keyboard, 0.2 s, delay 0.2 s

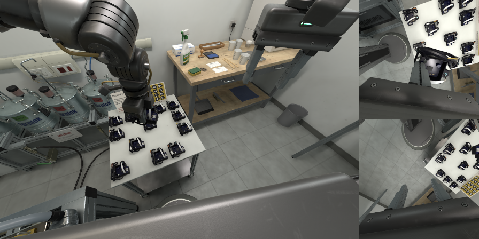R 189 155 239, 0 100 0, -96 0 27, 62. L -135 345 280, -9 100 1, 13 0 99, 2. Base. Head -9 51. Camera 1463, 0 78 63, 100 0 0

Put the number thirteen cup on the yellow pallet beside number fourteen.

L> x2 B 0 0 2.8
